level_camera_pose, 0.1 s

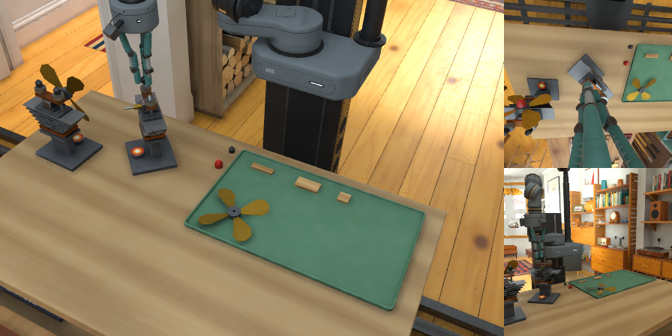R -239 677 1064, 1 100 0, 95 -1 32, 14. Base. Camera 899, 2 67 74, 100 -3 0
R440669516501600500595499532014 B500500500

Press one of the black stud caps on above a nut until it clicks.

R440670516501600500595499532008
